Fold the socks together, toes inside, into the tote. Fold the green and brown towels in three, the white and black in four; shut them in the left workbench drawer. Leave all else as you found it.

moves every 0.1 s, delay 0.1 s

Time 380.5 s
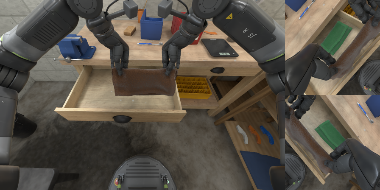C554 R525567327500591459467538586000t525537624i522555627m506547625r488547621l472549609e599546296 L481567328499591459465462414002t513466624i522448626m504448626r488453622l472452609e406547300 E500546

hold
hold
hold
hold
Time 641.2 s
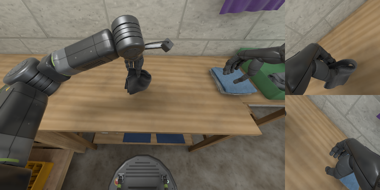C554 R586572324492600498474500596035t515522624i521572625m504572625r488572621l472575609e636544236 L494579339500600497499497400004t516470625i521450625m504452625r487453621l472451610e420556305 E500546

R463488489501497495500 L474473476489502500500e475462489
R465488490501497495500 L476474477489502500500e474463486
R470491491501498496500 L479479480491502500500e480469487
R478492493 L485484485493501500500e486479490
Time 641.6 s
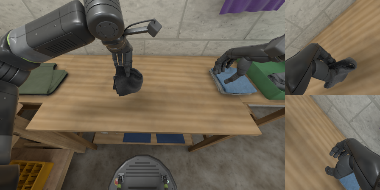C554 R572567320498600499470500595035t515522624i521572625m504572625r488572621l472575609e635540242 L485569329499599484496484401004t516471625i521451625m504452625r487453621l472451610e410542301 E500546

R488496496 L492491492
L497495497498500500500
L499499499
hold
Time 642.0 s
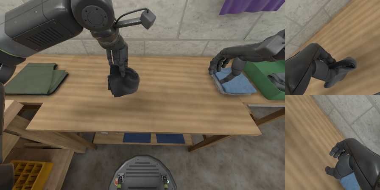C554 R568566319500600500469500595035t515522624i521572625m504572625r488572621l472575609e634537246 L482566327499598479495479402004t516471625i521451625m504452625r487453621l472451610e406536299 E500546

hold
hold
hold
R498498499
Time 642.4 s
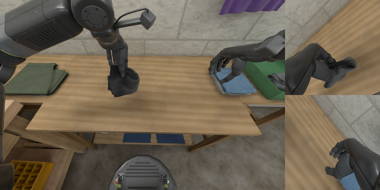C554 R568566319500600500469500595035t515522624i521572625m504572625r488572621l472575609e634537246 L482567327499598479495479402004t516471625i521451625m504452625r487453621l472451610e406536299 E500546

hold
hold
hold
hold
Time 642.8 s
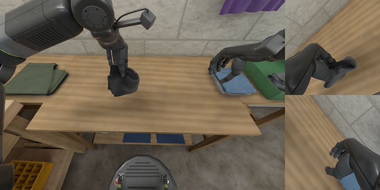C554 R568566319499600500469500595035t515522624i521572625m504572625r488572621l472575609e634537246 L482567327499598479495479402004t516471625i521451625m504452625r487453621l472451610e406536299 E500546

hold
B497500504
B491499513
B483497526
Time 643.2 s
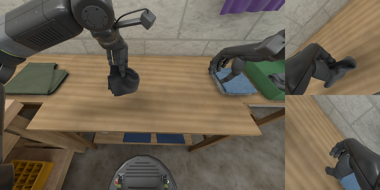C554 R568566319499600500469500595035t515522624i521572625m504572625r488572621l472575609e634537245 L482567326499598479495479402004t516471625i521451625m504452625r487453621l472451610e406536299 E500546

B475496538
B467495549
B460493559
B454492568
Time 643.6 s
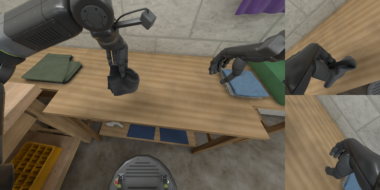C554 R568566319499600500469500595035t515522624i521572625m504572625r488572621l472575609e634537244 L482566326499598479495479402004t516471625i521451625m504452625r487453621l472451610e408536302 E500546

Lt503467487 B451491574
B448490578
B446489582
B446489582
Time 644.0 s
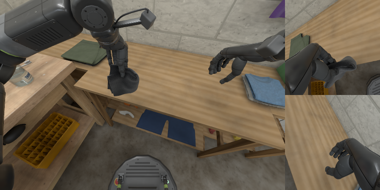C554 R568566319500600500469500595035t515522624i521572625m504572625r488572621l472575609e635537244 L482567326499598479495479402004t515471625i521451625m504452625r487453621l472451610e409536304 E500546

B447490580
B449490577
B452491572
Lm501509496 B458492564
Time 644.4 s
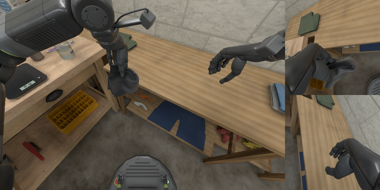C554 R568566320500600500469500595035t515522624i521572625m504572625r488572621l472575609e634537245 L482567327499598479495479402004t514471625i521451625m504452625r487453621l472451610e408537304 E500546

B463494556
B470495546
B477496534
B486498521
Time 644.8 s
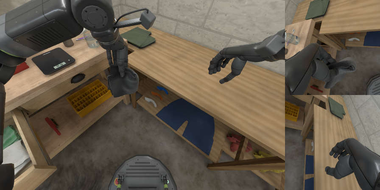C554 R568566320500600500469500595035t515522624i521572625m504572625r488572621l472575609e634537246 L482566327499598479495479402004t514471625i521451625m503452626r487453621l472451610e407537302 E500546

B494500510
B498504507
B498509515
B495517527
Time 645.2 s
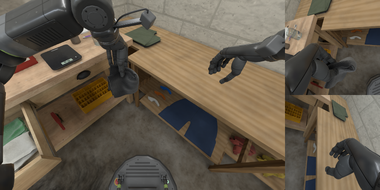C554 R568567319499600500470500595035t515522624i521572625m504572625r488572621l472575609e633537245 L482567327499598479495479402004t514471625i521451625m503452626r487453621l472451610e406536299 E500546

B492524539
B489531549
B487537559
B485542567
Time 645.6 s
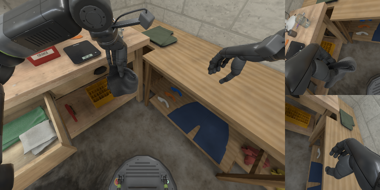C554 R567566319499600500469500595035t515522624i521572625m504572625r488572621l472575609e635536244 L481567326499598479495479402004t513470625i521451625m503452626r487453621l472451610e409536301 E500546

B483545573
B482547577
B481550582
B481551585
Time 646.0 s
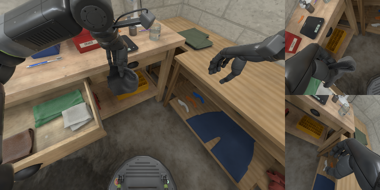C554 R568566319499600500469500595035t515522624i521572625m504572625r488572621l472575609e637537242 L482567326499598479495479402004t513470625i521451625m503452626r487453621l472451610e411536302 E500546

B481551584
B481550583
B482549579
B483545574
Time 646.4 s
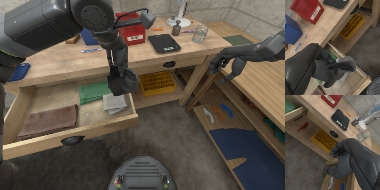C554 R568566319500600500469500595035t515522624i521572625m504572625r488572621l472575609e637537242 L482567326499598479495479402004t512470625i521451625m503452626r487453621l472451610e412536302 E500546

B485541566
B487536559
B490530549
B492524539
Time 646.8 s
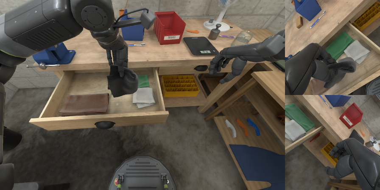C554 R568566319500600500469500595035t515522624i521572625m504572625r488572621l472575609e637537244 L482567327500598479495479402004t511470625i521451625m503452626r487453621l472451610e410536301 E500546

B494517527
B497510516
hold
hold
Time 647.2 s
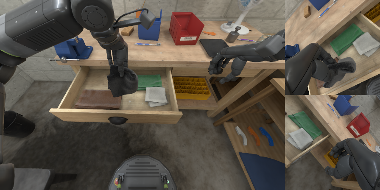C554 R568566319500600500469500595035t515522624i521572625m504572625r488572621l472575609e635537246 L482567327500598479495479402004t511470625i521451625m503451626r487453621l472451610e407537299 E500546

Lt507467487
hold
hold
hold
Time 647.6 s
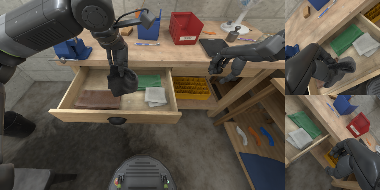C554 R568566319499600500469500595035t515522624i521572625m504572625r488572621l472575609e633537246 L482567327499598479495479402004t511470625i521451625m503451626r487453621l472451610e406536299 E500546

hold
hold
hold
hold
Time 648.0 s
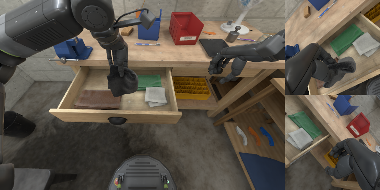C554 R568566319499600500469500595035t515522624i521572625m504572625r488572621l472575609e634537246 L482567327499598479495479402004t511470625i521451625m503451626r487453621l472451610e406536299 E500546

hold
hold
L500506498
L502514498
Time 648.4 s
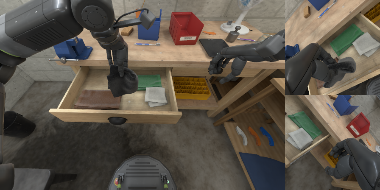C554 R568566319499600500469500595035t515522624i521572625m504572625r488572621l472575609e634537246 L482567327499598479495479402004t511470625i521451625m503451626r487453621l472451610e406536299 E500546

L505524497500499500500
L506530497
L506533497500498500500
L505534497
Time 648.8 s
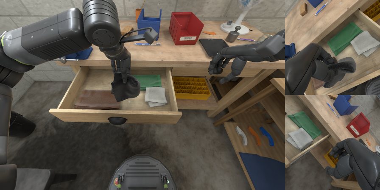C554 R568566319499600500469500595035t515522624i521572625m504572625r488572621l472575609e634537246 L484576326499598479496479402004t511470625i521451625m503451626r487453621l472451610e407541300 E500546

L504534497
L503534498500499500500
L502535499e501516501
L502535499499499500500
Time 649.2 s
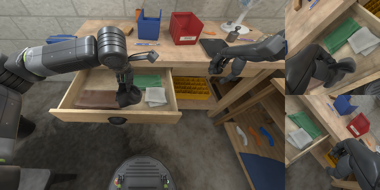C554 R568566319499600500469500595035t515522624i521572625m504572625r488572621l472575609e634537246 L486590325499598479498479402004t511470625i521451625m503451626r487453621l472451610e407548301 E500546

L501534499
L501533499498500500500
L501527499498500500500
L500519499
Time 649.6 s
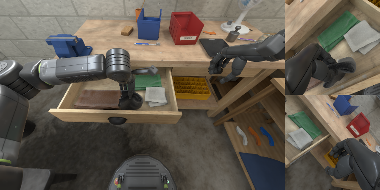C554 R568566319499600500469500595035t515522624i521572625m504572625r488572621l472575609e634537246 L487603325499597477498477403004t511470625i521452625m503452626r487453621l472451610e408554301 E500546

L499509500
hold
L499500499
L499499499
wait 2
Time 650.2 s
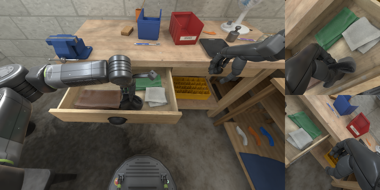C554 R568566319499600500469500595035t515522624i521572625m504572625r488572621l472575609e634537246 L487607325499597476498476403004t511470625i521452625m503452626r487453621l472451610e408558301 E500546

hold
hold
hold
hold
hold
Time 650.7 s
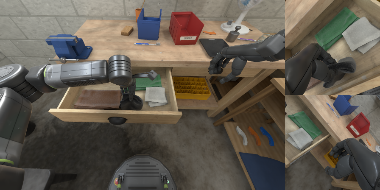C554 R568566319499600500469500595035t515522624i521572625m504572625r488572621l472575609e634537246 L487607325499597476498476403004t511470625i521452625m503452626r487453621l472451610e408557301 E500546

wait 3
L499502502497500500500
L499505505495500500500
L500508509492500499500
L500510512490500499500
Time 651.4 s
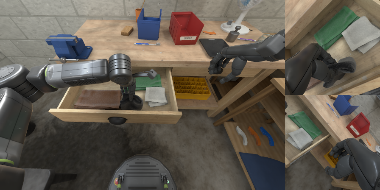C554 R568566319499600500469500595035t515522624i521572625m504572625r488572621l472575609e634537246 L487608326499596473498473404004t511470625i521452625m503452626r487453621l472451610e408558301 E500546

L500511513488500500500
L499512513488500500500
L499511513490500500500t507466487
L499511513491499500500
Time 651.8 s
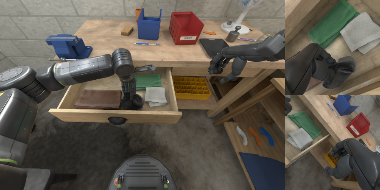C554 R568566319500600500469500595035t515522624i521572625m504572625r488572621l472575609e634537246 L487612331499591459498459409004t511471625i521452625m503452626r487453621l472451610e411560302 E500546

L499510514492499500500
L499511514492500500500
L500511514492500500500e514502504
L500511514492500500500
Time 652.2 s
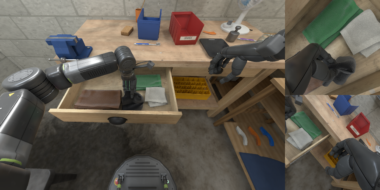C554 R568566319500600500469500595035t515522624i521572625m504572625r488572621l472575609e633537246 L487616336499586449499449414004t511471625i521452625m503452626r487453621l472451610e416563303 E500546

L499510514492500500500
L499511513492500500500
L499511513493500500500
L500510513493500500500
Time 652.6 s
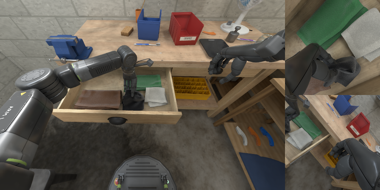C554 R568566319499600500469500595035t515522624i521572625m504572625r488572621l472575609e633537246 L487621341499580440498440420004t511471625i521453625m503452626r487453621l472451610e422564305 E500546

L499508510494500500500
L499505507496500500500
L499503503498500500500
hold
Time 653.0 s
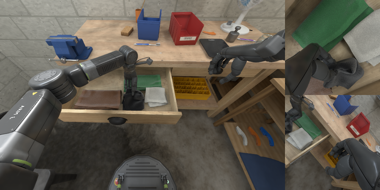C554 R568566319499600500469500595035t515522624i521572625m504572625r488572621l472575609e633537246 L487624345499574433499433426004t511471625i521453625m503452626r487453621l472451610e428566306 E500546

hold
hold
L499499501
L499500502
L499501504
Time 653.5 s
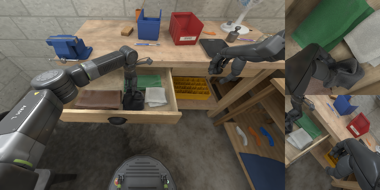C554 R568566319499600500469500595035t515522624i521572625m504572625r488572621l472575609e633537246 L487625346499574433498433426004t511471625i521453625m503452626r487453621l472451610e429566306 E500546

L499502504
L499502504
L499502504501500500500
L499502505
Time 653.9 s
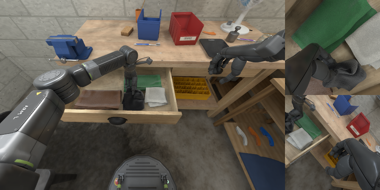C554 R568566319499600500469500595035t515522624i521572625m504572625r488572621l472575609e633537246 L487626347499574433498433426004t511471625i521453625m503452626r487453621l472451610e430566306 E500546

L499502505
L499501503
L499500502
hold
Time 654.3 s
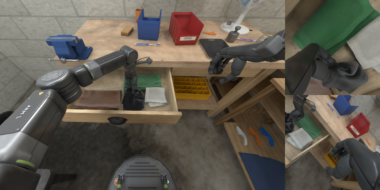C554 R568566319499600500469500595035t515522624i521572625m504572625r488572621l472575609e633537246 L487627349499575433499433425004t511471625i521453625m503452626r487453621l472451610e432567306 E500546

L499499500
hold
hold
L499499500503500500500t506469489i498512494m501506496r500497501l500498500
L499499502507500500500t505485496i500497500m500493500r500491501l498491501
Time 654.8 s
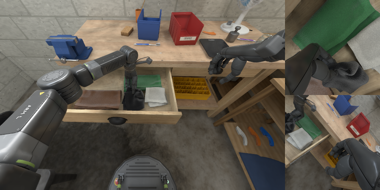C554 R568566319499600500469500595035t515522624i521572625m504572625r488572621l472575609e633537246 L487627350499575433498433425004t511471625i521453625m503452626r487453621l472451610e432567306 E500546

L499499502509500500500t504503499i500482502m500482501r499478501l498478501
L499498502509500500500t503510499i499474501m501480500r500478500l500475500
L499498501509500500500t503514500i498477499m501484499r501484500l502482499
L499498502509499500500t501510500m501487499r501490499
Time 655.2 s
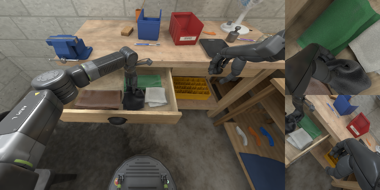C554 R568566319499600500469500595035t515522624i521572625m504572625r488572621l472575609e633537246 L487627351499582442499442418027t515475624i522433626m504434626r487432622l471429610e429567306 E500546

L500498501509499500500t500503500i499495499m500493499l501497499
L499498501509500500500i499500500m500497500e491496499
L499497501509500500500i500501500
L499497501509500500500
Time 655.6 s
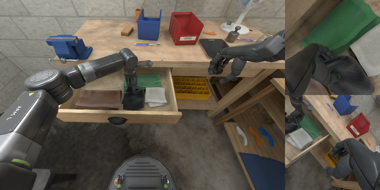C554 R568566319499600500469500595035t515522624i521572625m504572625r488572621l472575609e633537246 L487627352499588453499452412041t515481624i521425625m504425625r488425622l472423609e425566305 E500546

L500498500509500500500
L499498500509500500500
L499497500509500500500
L499497500508500500500
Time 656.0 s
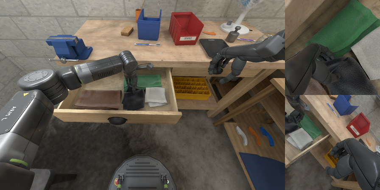C554 R568566319499600500469500595035t515522624i521572625m504572625r488572621l472575609e633537246 L487627353499593463499463407040t515481624i521425625m504426625r488425622l472423609e421565305 E500546

hold
L499498499502500499500
L499499499
hold
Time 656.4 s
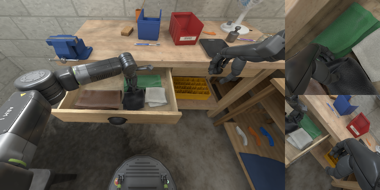C554 R568566319499600500469500595035t515522624i521572625m504572625r488572621l472575609e633537246 L487626354499595469499469405040t515481624i521425625m504426625r488425622l472423609e419565304 E500546

hold
L499496499504500500500
L500494499507500500500
L499492500509501500500
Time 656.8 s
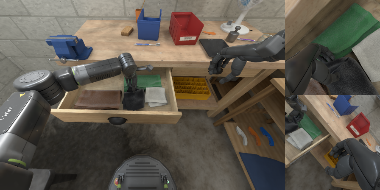C554 R568566319499600500469500595035t515522624i521572625m504572625r488572621l472575609e633537246 L487626354500596472499472404040t515481624i521425625m504426625r488425622l472423609e419565304 E500546

L500493500509501500500
L499493501508500500500
L500493502507500500500
L499493503506500500500
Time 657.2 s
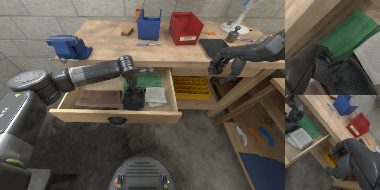C554 R568566319499600500469500595035t515522624i521572625m504572625r488572621l472575609e634537246 L487624355499598482498482402040t515481624i521425625m504426625r488425622l472423609e416564303 E500546

L500494504506500500500
L499494505506500500500e499494501
L500494505506500500500e499495501
L499493504505500500500
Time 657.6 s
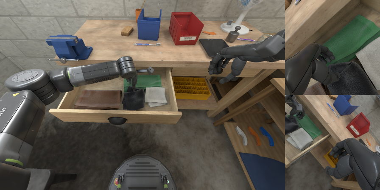C554 R568566319499600500469500595035t515522624i521572625m504572625r488572621l472575609e634537246 L488622357499600490498490400040t515481624i521425625m504426625r488425622l472423609e415563303 E500546

L499494502504500499500
L499493502504500499500
L499493501
L499492501502500500500
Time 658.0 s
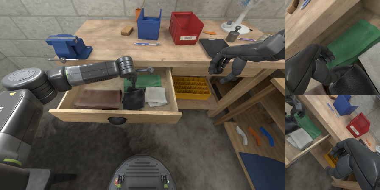C554 R568566319499600500469500595035t515522624i521572625m504572625r488572621l472575609e634537246 L488619358500600496498496400040t515481624i521425625m504426625r488425622l472423609e414562303 E500546

L499491501502500500500
L499491500502500500500
L499491500502500500500
L499490500502500500500
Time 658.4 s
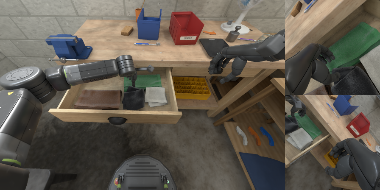C554 R568566319499600500469500595035t515522624i521572625m504572625r488572621l472575609e633537246 L488616359500600498498498400040t515481624i521425625m504426625r488425622l472423609e414561303 E500546

L500491499
L499494499501500500500
L499497499
hold
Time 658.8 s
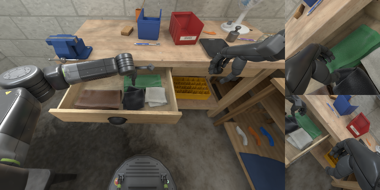C554 R568566319499600500469500595035t515522624i521572625m504572625r488572621l472575609e633537246 L488614359500600500498500400040t515481624i521425625m504426625r488425622l472423609e414560303 E500546

hold
L496499495500498500500
L493499490500497500500
L489500486500495500500
L487501484500493500500
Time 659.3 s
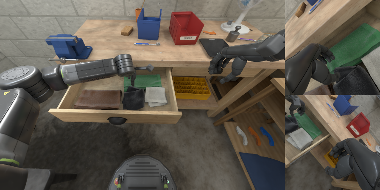C554 R568566319499600500469500595035t515522624i521572625m504572625r488572621l472575609e633537246 L486614357500600500501500400040t515481624i521425625m504426625r488425622l472423609e413560302 E500546

L487502484500492500500
L488502485500492499500
L489502487500493499500
L490503489500493500500e496500498
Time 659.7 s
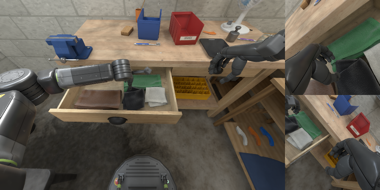C554 R568566319499600500469500595035t515522624i521572625m504572625r488572621l472575609e634537246 L482615352500600500511500401040t515481624i521425625m504426625r488425622l472423609e409561301 E500546

L493508491500494500500e498501499
L494512493500496500500
L495513494499497500500
L496510496
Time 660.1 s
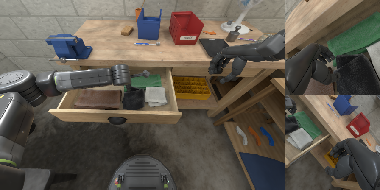C554 R568566319499600500469500595035t515522624i521572625m504572625r488572621l472575609e634537246 L479618349501600500518500402040t515481624i521425625m504426625r488425622l472423609e407562300 E500546

L498506498
hold
hold
hold
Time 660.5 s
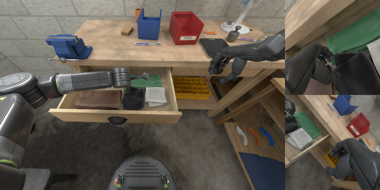C554 R568566319499600500469500595035t515522624i521572625m504572625r488572621l472575609e634537246 L479621348500600499519499402040t515481624i521425625m504426625r488425622l472423609e407564299 E500546

hold
L499500499t500498500i500501500m500502500r500503500l500503500
L499502499t500496500i500504500m500504500r500504500l500504500
L499505500
L499506500501500500500t499500500i500499500m500499500
L499507500t500493499i500502500m500501500
